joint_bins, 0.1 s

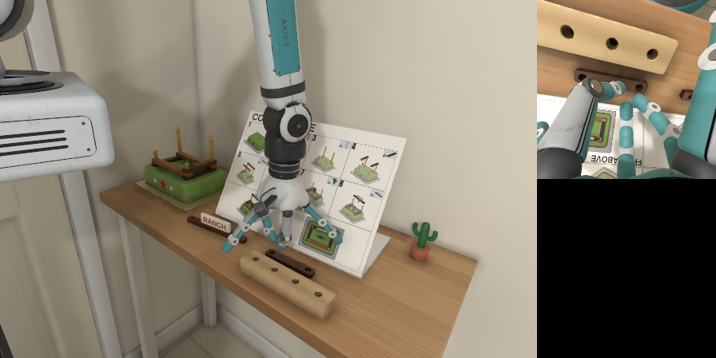R joints 5 47 122 2 11 -73, 461 -31 879, 0 1 -100, 40 92 0, 15, tips 0 -16 147, 113 -37 129, 9 13 147, -9 13 147, -113 -37 129. Torso joints 841. Base. Camera 118 -485 1257, 52 76 -39, 83 -55 3

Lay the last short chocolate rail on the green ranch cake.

132 132 126 132 125 122 25 128 128 128 128 128 128 128 128 128 128 128 128 128 128 128 128 128 128 128
